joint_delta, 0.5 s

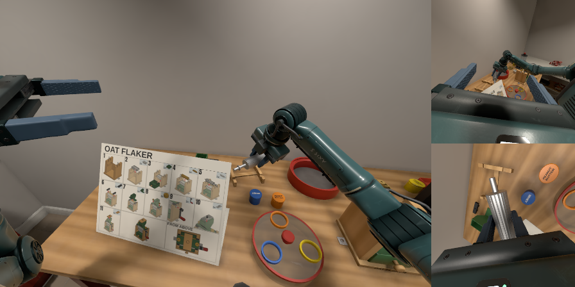R joints 62 18 -46 84 -128 95 97, 582 -72 1070, 32 23 -92, -71 -59 -39, 35. L joints 32 37 36 137 -74 88 -5, 328 232 1353, 55 -83 -7, -83 -54 -12, 110. Torso joints 489. Base. Camera 118 12 1436, 82 11 -56, 14 -99 0

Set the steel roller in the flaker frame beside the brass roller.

R488639600723654550281465 L502502499500500499502500 T499 B500500500
